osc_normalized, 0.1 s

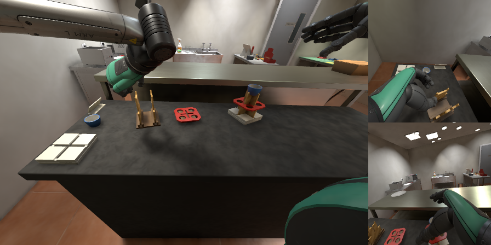R 366 -477 1327, 57 57 -59, 82 -47 33, 96, tips 15 -12 123, 21 106 124, 4 106 125, -13 107 122, -28 104 102. L 547 -14 1191, 68 -19 -71, -18 -98 9, 29, tips 15 -24 124, 24 -68 126, 7 -69 125, -10 -40 66, -21 -39 60. Base. Head -20 32. Camera 128 -31 1337, 74 -29 -60, -34 -94 3

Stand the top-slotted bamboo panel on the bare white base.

[0.000, 0.000, 0.000, 0.000, 0.000, 0.000, -1.00, 0.000, 0.000, 0.000, 0.000, 0.000, 0.000, 0.000, 0.000, 0.000, 0.000, 0.000, 0.000, 0.000, 0.000, 0.000, 0.014, -0.104, -0.069, 0.042, -0.013, 0.044, 0.45, -0.006, 0.019, 0.006, 0.000, -0.010, 0.006, 0.000, -0.002, 0.006, 0.000, 0.000, 0.000, 0.000, 0.000, 0.000, 0.000, 0.000, 0.000, 0.000, 0.000]
